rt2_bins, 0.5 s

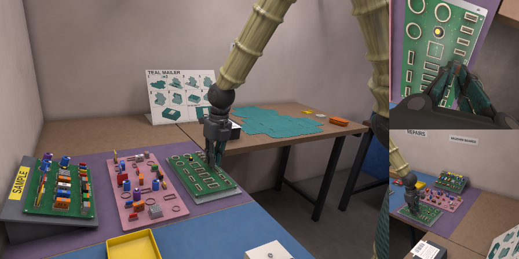R 553 -370 47, 1 0 -100, -91 -41 -1, 14. Base. Camera 650 370 448, -3 -93 -37, -100 1 6

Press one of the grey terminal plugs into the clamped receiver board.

0 128 128 118 128 128 129 255 128 128 128
